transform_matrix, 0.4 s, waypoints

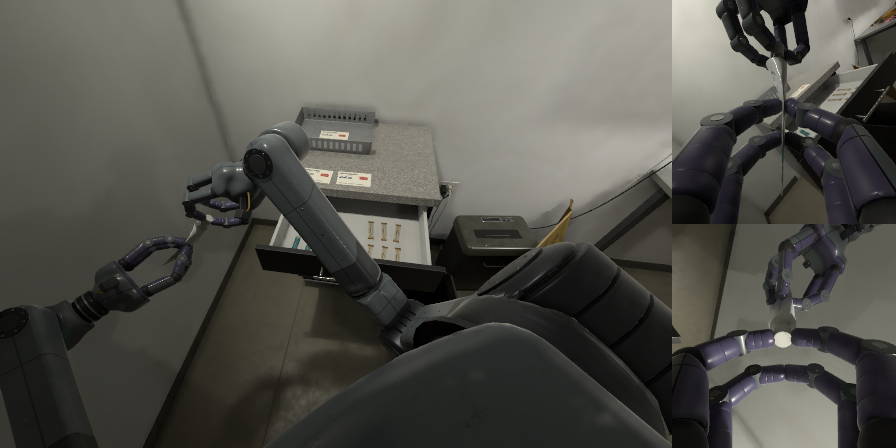R 636 -64 358, 44 63 -64, 16 65 74, 12, tips 22 -16 156, 22 15 155, -22 7 156, -22 -7 156. L 634 13 287, 19 -98 -1, -81 -15 -57, 0, tips 22 7 176, 22 -11 176, -22 -9 175, -22 8 175. Camera 113 -47 812, 53 -39 -75, -59 -80 0
right matrix: -0.884 0.162 0.438 0.636 0.431 0.648 0.629 -0.064 -0.182 0.745 -0.642 0.358; gripper: 0.012; thumb: 0.022 -0.016 0.156; index: 0.022 0.015 0.155; middle: -0.022 0.007 0.156; ring: -0.022 -0.007 0.156
left matrix: -0.555 -0.809 0.192 0.634 -0.116 -0.153 -0.981 0.013 0.824 -0.567 -0.009 0.287; gripper: 0.000; thumb: 0.022 0.007 0.176; index: 0.022 -0.011 0.176; middle: -0.022 -0.009 0.175; ring: -0.022 0.008 0.175

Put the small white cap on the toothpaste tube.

right matrix: -0.406 0.822 0.398 0.625 0.802 0.111 0.588 -0.071 0.439 0.558 -0.704 0.342; gripper: 0.000; thumb: 0.022 -0.007 0.151; index: 0.022 0.002 0.149; middle: -0.022 -0.007 0.147; ring: -0.022 0.007 0.147
left matrix: -0.556 -0.809 0.192 0.635 -0.114 -0.154 -0.981 0.012 0.823 -0.568 -0.007 0.289; thumb: 0.022 -0.015 0.164; index: 0.023 0.023 0.156; middle: -0.022 0.021 0.158; ring: -0.022 -0.021 0.158
